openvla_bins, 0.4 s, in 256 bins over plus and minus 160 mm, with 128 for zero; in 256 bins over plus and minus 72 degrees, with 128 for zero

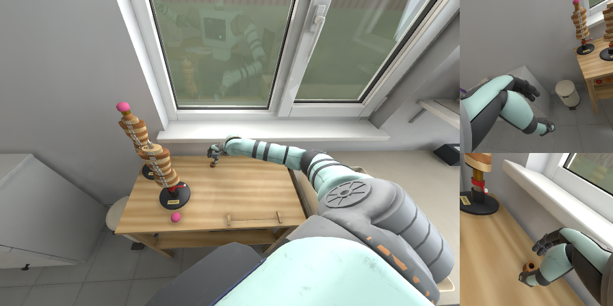R -90 34 763, -32 74 60, -46 -67 59, 43, tips 13 11 104, 17 66 105, 4 67 105. L -536 308 72, 14 57 81, 54 64 -55, 51, tips 12 -7 104, 18 -71 105, 3 -71 105. Base. Head -33 45. Camera 682, 3 -67 -74

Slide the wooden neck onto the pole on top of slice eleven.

127 137 163 126 134 137 143 128 127 128 128 129 128 128 129 128 128 128 128 128 128 128 162 128 128 128 128 128 128 128 128 128 128 128 128 128 128
